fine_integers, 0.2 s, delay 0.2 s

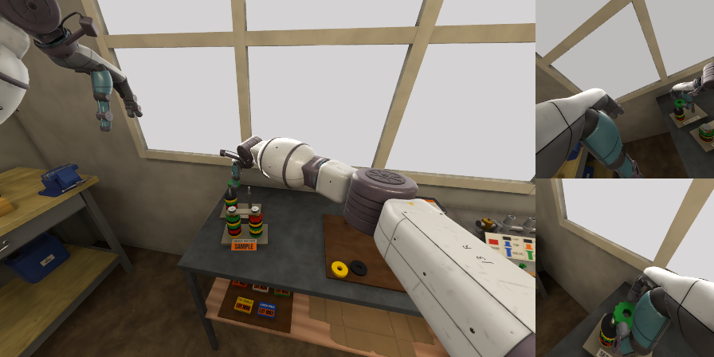R 913 244 178, -7 29 -95, 97 23 -1, 28, tips 24 25 135, 24 92 137, 9 55 79. L 669 460 530, 0 0 -100, -99 -17 0, 119, tips 22 14 152, 30 -130 154, 6 -130 154. Base. Camera 172 8 661, 85 9 -52, 10 -99 0
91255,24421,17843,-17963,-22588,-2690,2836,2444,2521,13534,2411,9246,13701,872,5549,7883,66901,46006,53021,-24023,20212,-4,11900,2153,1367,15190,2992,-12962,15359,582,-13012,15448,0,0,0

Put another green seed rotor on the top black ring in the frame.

90716,26574,15849,-18056,-22430,-2618,1385,2466,3508,13245,2498,8291,13446,869,5550,7906,66875,46102,53018,-24026,20216,-23,11900,2153,1367,15190,2992,-12962,15359,582,-13011,15448,-13,11,1
